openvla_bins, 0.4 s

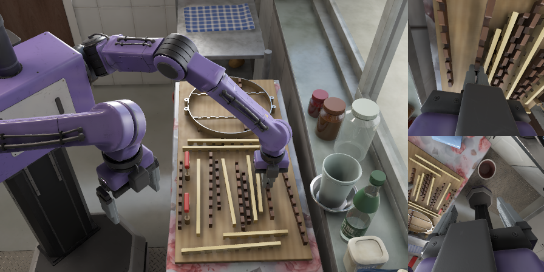R -140 126 824, 1 69 73, -69 53 -49, 94. L 193 140 1266, 1 69 73, -100 2 -1, 9. Base. Camera 1074, -1 -69 -73

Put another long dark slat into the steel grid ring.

128 128 128 128 128 128 255 109 77 160 128 128 128 0 128 128 128
